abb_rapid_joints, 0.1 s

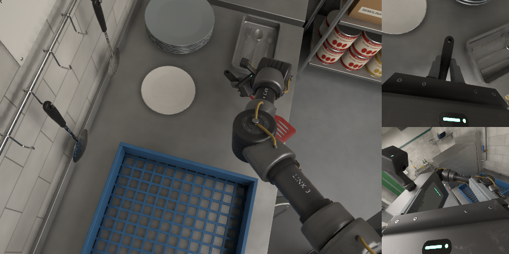R joints 84 31 -29 107 -61 52 -74, 375 -75 676, -49 86 -17, 87 45 -20, 110. L joints 70 4 -94 62 -57 -45 -33, 676 63 86, 55 10 -83, 17 -99 0, 23. Torso joints 937. Camera 301 551 1116, 28 -23 -93, -51 -86 6
T_ROB_R: MoveAbsJ [84.4,30.9,-29.2,107.2,-60.5,52.1,-74.3], vmax, fine, tool0;
T_ROB_R: g_MoveTo 110.0;
T_ROB_L: MoveAbsJ [70.1,3.7,-93.5,61.6,-57.5,-45.4,-33.5], vmax, fine, tool0;
T_ROB_L: g_MoveTo 22.8;
Set_torso [937.2];

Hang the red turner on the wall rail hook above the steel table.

T_ROB_L: MoveAbsJ [72.5,5.1,-90.4,65.2,-64.0,-45.9,-30.1], vmax, fine, tool0;
T_ROB_L: g_MoveTo 0.0;
